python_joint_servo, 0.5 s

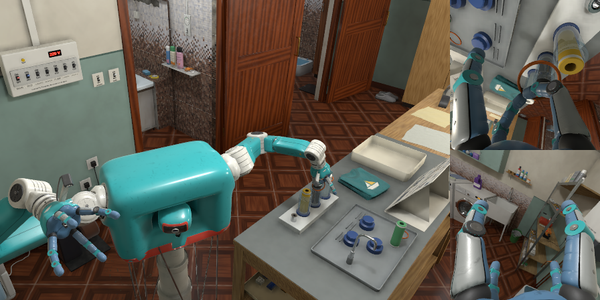R joints 45 82 15 130 -102 63 -32, 413 -291 1447, 90 44 -7, 39 -86 -33, 126, tips 0 -73 123, 72 0 123, 0 72 123, -72 0 123. L joints -58 48 66 125 -125 100 -115, 38 699 1040, -7 44 -90, -4 -90 -43, 0, tips 0 5 112, 77 0 121, 0 -6 112, -83 0 118. Torso joints 515. Base. Camera 1012 -295 1996, -76 39 -52, 45 89 2
right.servo_j([0.792, 1.432, 0.264, 2.264, -1.783, 1.101, -0.557])
right.gripper.move(0.126)
right.move_thumb(0.000, -0.073, 0.123)
right.move_index(0.072, 0.000, 0.123)
right.move_middle(0.000, 0.072, 0.123)
right.move_ring(-0.072, 0.000, 0.123)
left.servo_j([-1.012, 0.833, 1.153, 2.182, -2.188, 1.751, -1.999])
left.gripper.move(0.000)
left.move_thumb(0.000, 0.005, 0.112)
left.move_index(0.077, 0.000, 0.121)
left.move_middle(0.000, -0.006, 0.112)
left.move_ring(-0.083, 0.000, 0.118)
torso.move(0.515)
base.move(0.000, 0.000, 0.000)

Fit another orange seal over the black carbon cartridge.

right.servo_j([0.795, 1.433, 0.262, 2.261, -1.781, 1.101, -0.558])
left.servo_j([-0.999, 0.668, 1.261, 2.122, -2.383, 1.648, -2.105])
left.move_thumb(0.000, -0.005, 0.103)
left.move_index(0.076, 0.000, 0.121)
left.move_middle(0.000, 0.008, 0.101)
left.move_ring(-0.076, 0.000, 0.122)
torso.move(0.514)
